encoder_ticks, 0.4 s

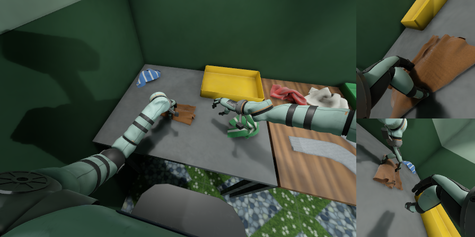R joints 79 50 -97 90 10 -3 78, 559 -57 882, 22 31 -93, 53 76 38, 31, tips 13 18 104, 18 61 105, 3 61 105. L joints 29 16 -14 88 34 -84 43, 559 179 796, 0 0 -100, -100 7 0, 61, tips 13 -3 104, 18 -77 105, 3 -77 105. Torso joints 264. Base. Head 14 49. Camera 122 19 1381, 56 16 -81, 25 -97 -3
2949,2619,947,3075,2165,2008,2935,31,13,18,104,18,61,105,3,61,105,2381,2225,1884,3051,2436,1097,2539,61,13,-3,104,18,-77,105,3,-77,105,264,0,0,2048,2211,2601

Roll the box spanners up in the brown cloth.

2949,2619,947,3075,2165,2008,2935,31,13,18,104,18,61,105,3,61,105,2385,2225,1890,3065,2444,1077,2544,46,13,-14,104,18,-70,105,3,-74,105,264,0,0,2048,2210,2601
